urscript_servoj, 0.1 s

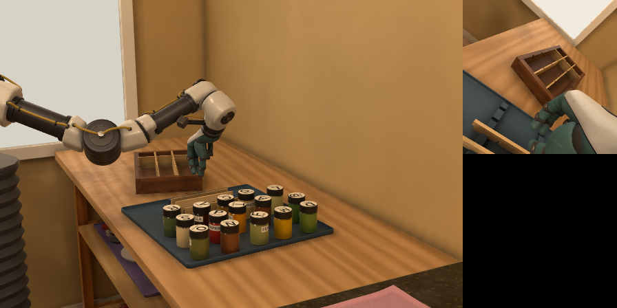R joints 48 54 64 81 -108 -75, 472 -532 111, 0 1 -100, 40 92 1, 12, tips 15 33 124, 23 61 125, 6 61 125, -10 40 66, -21 39 60. Torso joints 252. Base. Camera -860 -1678 637, 76 59 -26, 61 -79 -1
servoj([0.8412, 0.9498, 1.1160, 1.4205, -1.8910, -1.3033])
rq_move(222)
set_thumb([0.015, 0.033, 0.124])
set_index([0.023, 0.061, 0.125])
set_middle([0.006, 0.061, 0.125])
set_ring([-0.010, 0.040, 0.066])
set_little([-0.021, 0.039, 0.060])
set_torso([0.252])
set_base([0.000, 0.000, 0.0000])

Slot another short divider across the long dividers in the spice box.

servoj([0.8406, 0.9542, 1.1022, 1.4151, -1.8930, -1.3251])
rq_move(221)
set_ring([-0.011, 0.040, 0.066])
